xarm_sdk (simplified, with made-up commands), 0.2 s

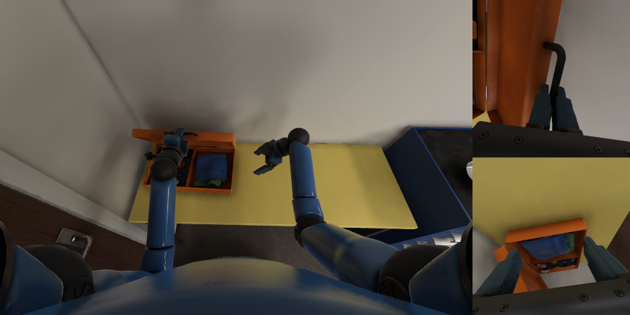R 547 -94 150, 4 58 -81, -100 7 0, 91. L 599 217 289, 94 -1 -34, 34 0 94, 11. Base. Head 0 57. Camera 102 0 886, 54 0 -84, 0 -100 0
right.set_servo_cartesian([547.0, -94.4, 149.6, -179.9, 35.5, -93.9])
right.set_gripper_position(823)
left.set_servo_cartesian([599.3, 217.1, 288.7, 109.7, -0.1, 89.6])
left.set_gripper_position(96)
base.move(0.0, 0.0, 0.0)
head.move(0.0, 57.4)

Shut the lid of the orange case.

right.set_servo_cartesian([545.9, -94.5, 150.5, -179.8, 35.5, -93.9])
left.set_servo_cartesian([581.0, 219.1, 280.4, 110.7, 0.1, 89.6])
left.set_gripper_position(87)
base.move(0.1, -0.1, 0.0)
